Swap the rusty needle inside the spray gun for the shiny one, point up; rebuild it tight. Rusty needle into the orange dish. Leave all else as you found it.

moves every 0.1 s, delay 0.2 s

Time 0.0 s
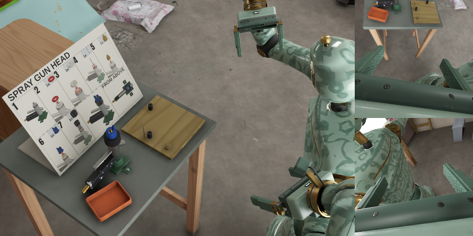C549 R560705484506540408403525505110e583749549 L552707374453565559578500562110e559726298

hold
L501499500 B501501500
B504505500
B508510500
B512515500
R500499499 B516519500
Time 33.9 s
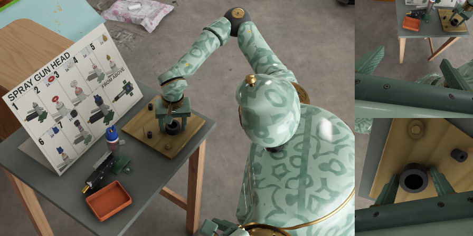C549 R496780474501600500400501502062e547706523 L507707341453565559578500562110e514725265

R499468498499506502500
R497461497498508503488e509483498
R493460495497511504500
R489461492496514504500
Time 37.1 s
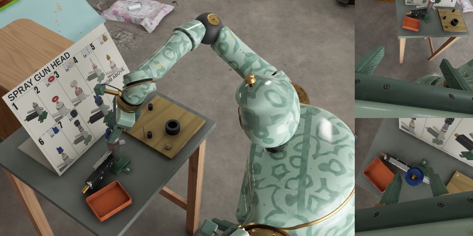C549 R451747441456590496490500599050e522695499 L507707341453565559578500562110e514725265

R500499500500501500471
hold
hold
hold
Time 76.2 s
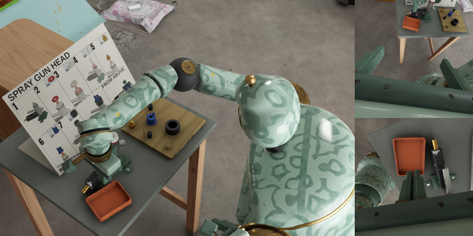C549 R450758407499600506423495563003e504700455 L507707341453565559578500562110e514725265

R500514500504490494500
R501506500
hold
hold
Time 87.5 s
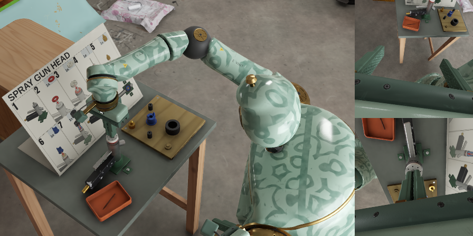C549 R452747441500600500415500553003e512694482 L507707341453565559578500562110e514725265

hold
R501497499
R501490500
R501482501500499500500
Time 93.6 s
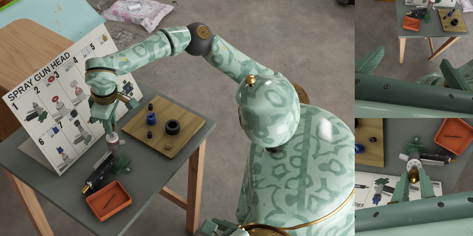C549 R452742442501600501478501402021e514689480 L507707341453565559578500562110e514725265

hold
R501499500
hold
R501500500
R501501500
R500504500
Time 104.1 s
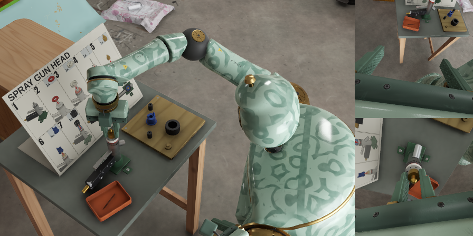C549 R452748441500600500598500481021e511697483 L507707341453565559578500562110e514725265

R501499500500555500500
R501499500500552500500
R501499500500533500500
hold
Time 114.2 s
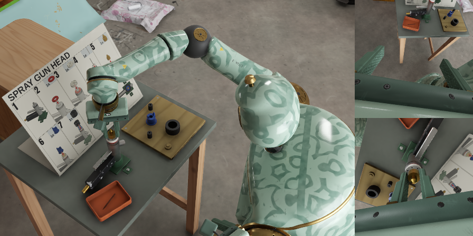C549 R452749442500600501401500485022e513693482 L507707341453565559578500562110e514725265

R501499500500523500500
R501499500500544500500
R501499500500554500500
R501499500500556500500
R501499500500556500500
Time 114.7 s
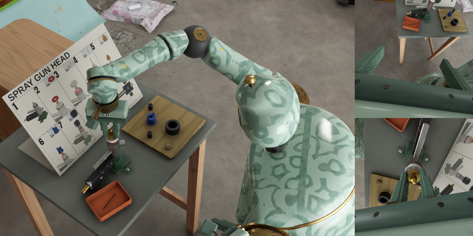C549 R452749442500600501402500519022e512693482 L507707341453565559578500562110e514725265

R501499500500556500500
R501499500500555500500
R501499500500555500500
R501499500500555500500
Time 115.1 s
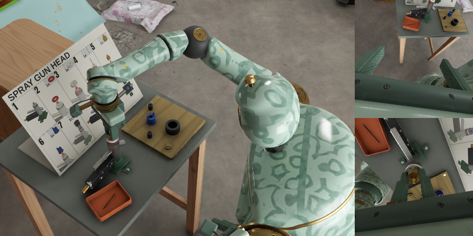C549 R452749442500600501449499586022e512694482 L507707341453565559578500562110e514725265

R501499500500556500500
R501499500500556500500
R501499500500556500500
R501499500500556500500
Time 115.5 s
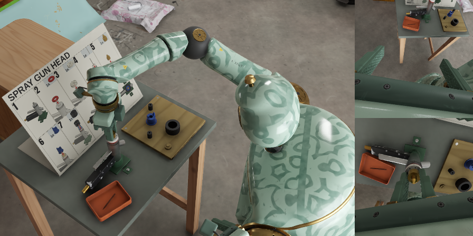C549 R452749442500600501529499596022e512695483 L507707341453565559578500562110e514725265

R501499500500555500500
R501499500500555500500
R501499500500556500500
R501499500500556500500
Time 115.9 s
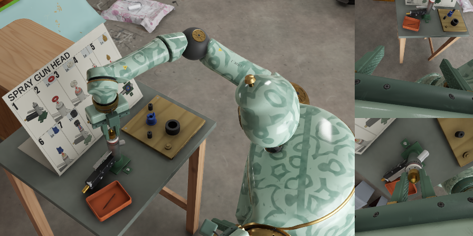C549 R452749442500600501590499543022e512696483 L507707341453565559578500562110e514725265

R501499500500556500500
R501499500500556500500
R501499500500555500500
R501499500500556500500
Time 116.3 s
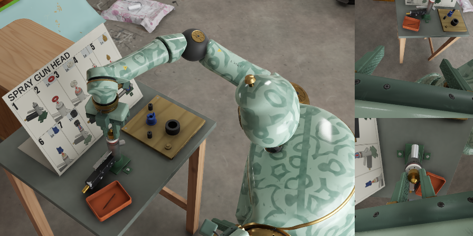C549 R452749441500600501592500461022e511697483 L507707341453565559578500562110e514725265

R501499500500553500500
R501499500500533500500
hold
R501500500500504500500
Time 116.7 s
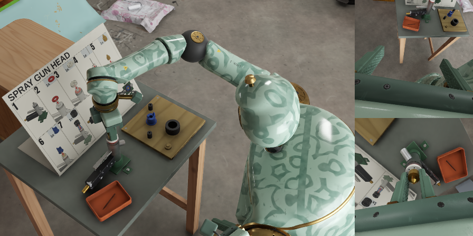C549 R452749442500600501535501406021e511699484 L507707341453565559578500562110e514725265

hold
hold
R500500500500501500510
hold
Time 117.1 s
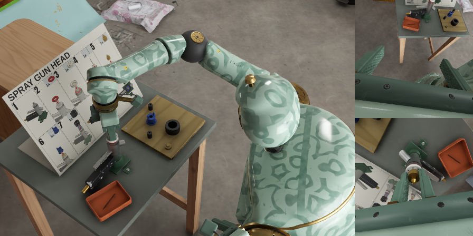C549 R452749442500600501526501404021e511699484 L507707341453565559578500562110e514725265

hold
R501499500
R501499500500497500500
R501499500500477500500
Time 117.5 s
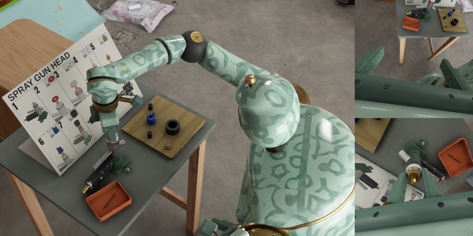C549 R452749442500600501526501403031e511699484 L507707341453565559578500562110e514725265

R500499500500456500500
R500499500500447500500
R501499500500445500500
R501499500500444500500
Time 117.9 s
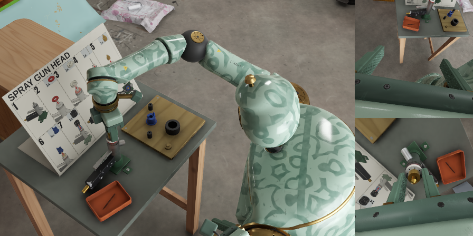C549 R452749442501600501556500417031e511698484 L507707341453565559578500562110e514725265

R500499500500444500500
R500499500500445500500
R501498500500448500500
R501488500500467500500
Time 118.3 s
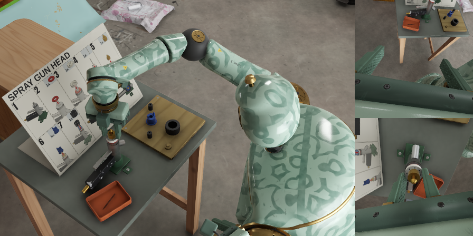C549 R452749442501600501599500486031e511697483 L507707341453565559578500562110e514725265

R501478500500488500500
R502473502501494502500
R505474506503492503500
R510479514504488504500
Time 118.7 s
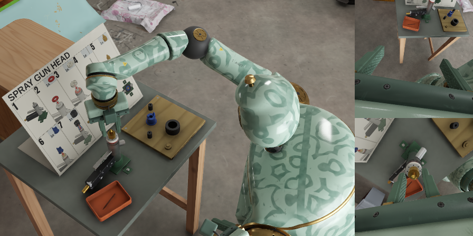C549 R452744442501600501593499536031e512693482 L507707341453565559578500562110e514725265

R515486523504486505519
R520496533505485505500
R525504539505484505500
R527511542505484505500
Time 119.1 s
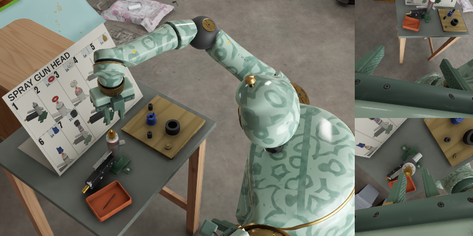C549 R456735448494600505586502551036e518687487 L507707341453565559578500562110e514725265

R527517542505484505500
R526524540506484505500
R524530538506484505500
R521533533506484505500
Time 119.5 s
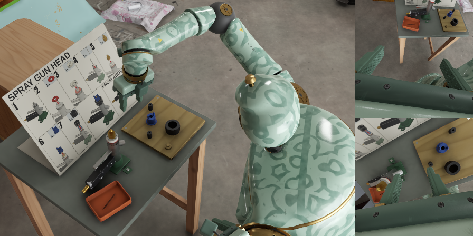C549 R467740465484598510571505571050e532689506 L507707341453565559578500562110e514725265

R517536527505484505500
R512537519505484505500
R508536512505485505500
R504529505505486505500
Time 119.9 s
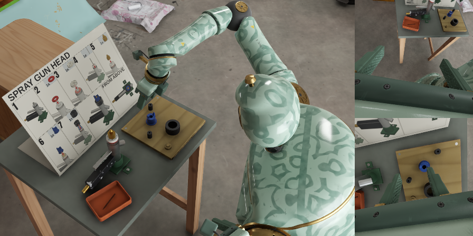C549 R475754480473595513551503586050e546698520 L507707341453565559578500562110e514725265

R502521501504487504500
R501511500503493502500
R501503500501498501500
hold
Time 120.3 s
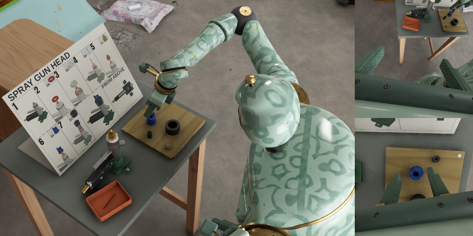C549 R478767483463592512530500595050e551706525 L507707341453565559578500562110e514725265

hold
R499508500
R499517500
R499520501500499500500
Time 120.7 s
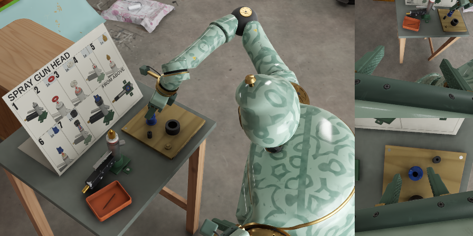C549 R478768483462592512529499596050e552707525 L507707341453565559578500562110e514725265

R500518500
R501513500
R501508500e498500499
R501504500
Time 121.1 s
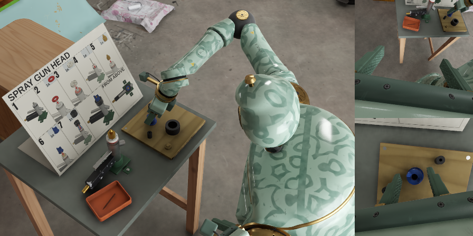C549 R477776483462592512528499596050e550711525 L507707341453565559578500562110e514725265

R500501500
hold
R500499500500500500470
hold
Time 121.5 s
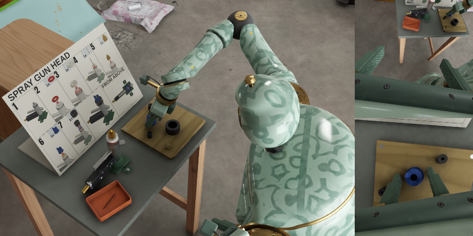C549 R477779483462592512528499596050e550711525 L507707341453565559578500562110e515725265

hold
hold
R501498500
R501488500500499500500
R500475499500498500500
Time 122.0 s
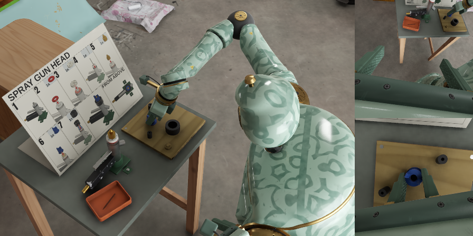C549 R477778483462592512528499596029e550711525 L507707341453565559578500562110e515725265

R498462495500496500500
R495452491500494500500
R491450485500493500500
R487452478500493500500
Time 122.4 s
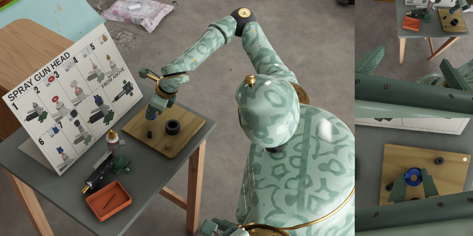C549 R477769483462592510525499597029e551707525 L507707341453565559578500562110e515725265

R482456471500493500500e478474480
R479462466500493500500e475473476
R476468462500492500500
R474474460500492500500
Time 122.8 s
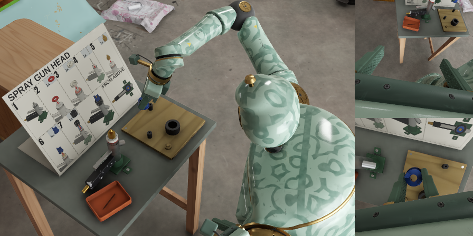C549 R471748474461592506514499599029e546697519 L507707341453565559578500562110e515725265

R473481457499493501500
R472487456499493501500
R475495461500493501500
R480502469500493501500
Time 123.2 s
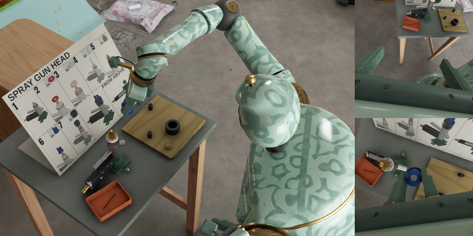C549 R460737456461592502503499600029e533689506 L507707341453565559578500562110e514725265

R488509481500494501500
R495514491499496500500
R498514497
R500512500
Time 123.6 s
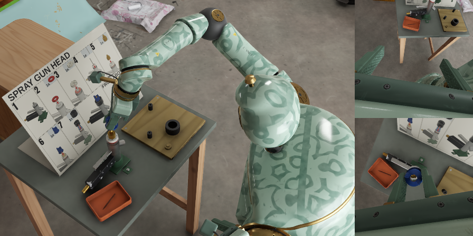C549 R452737442461592498493499600029e523689496 L507707341453565559578500562110e514725265

R501507500
hold
hold
hold
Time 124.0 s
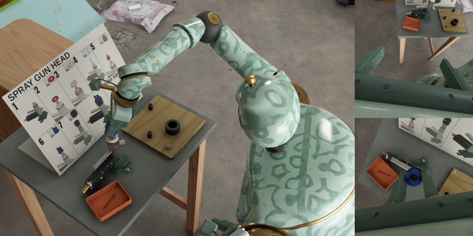C549 R451742441461592497492500600029e522691496 L507707341453565559578500562110e514725265

R500500501
R500501501
R500503501
R501504500
R501504500
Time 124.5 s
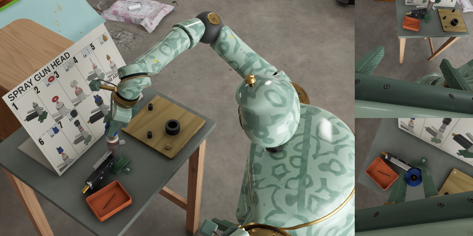C549 R451743441461592497492500600029e522692496 L507707341453565559578500562110e514725265

R501504500
R500503500
hold
hold
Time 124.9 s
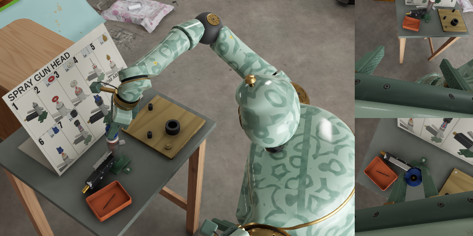C549 R451745442461592497492500600029e522693497 L507707341453565559578500562110e514725265

R501499500
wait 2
R501503500
R501506500
R501506500
R501503500500500500517
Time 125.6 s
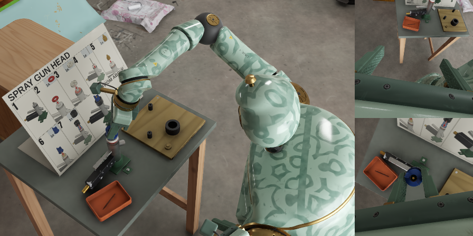C549 R451746442461592497492500600029e521693497 L507707341453565559578500562110e514725265

hold
R500500500
hold
R501498500
